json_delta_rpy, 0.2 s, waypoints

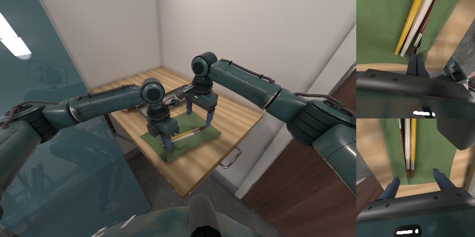R 532 -10 885, 0 -1 -100, 63 77 -1, 87. L 401 87 850, -17 -20 -97, -62 -74 26, 2. Base. Head 8 42. Camera 112 12 1250, 74 10 -67, 14 -99 0

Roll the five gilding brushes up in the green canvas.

{"right": {"position": {"x": -10.9, "y": -8.6, "z": 7.0}, "rotation": {"roll": -0.1, "pitch": 0.2, "yaw": 0.0}}, "left": {"position": {"x": -4.4, "y": -4.6, "z": 0.0}, "rotation": {"roll": -0.1, "pitch": 0.1, "yaw": 0.0}, "grip": 0.00}}
